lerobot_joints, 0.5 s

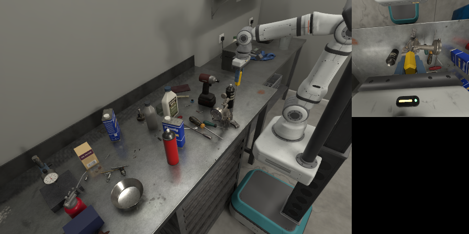R joints -12 -16 120 0 73 11, 359 64 311, 4 1 -100, -2 100 1, 25. Torso joints 526. Base. Camera -59 950 853, 56 -53 -64, -74 -67 -10
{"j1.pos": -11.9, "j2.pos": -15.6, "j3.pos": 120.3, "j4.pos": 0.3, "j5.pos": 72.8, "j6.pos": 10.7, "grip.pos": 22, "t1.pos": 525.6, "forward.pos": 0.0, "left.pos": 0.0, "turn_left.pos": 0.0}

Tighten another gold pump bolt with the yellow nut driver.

{"j1.pos": -11.0, "j2.pos": -15.8, "j3.pos": 120.4, "j4.pos": 1.0, "j5.pos": 72.3, "j6.pos": 80.0, "grip.pos": 14, "t1.pos": 525.6, "forward.pos": 0.0, "left.pos": 0.0, "turn_left.pos": 0.0}
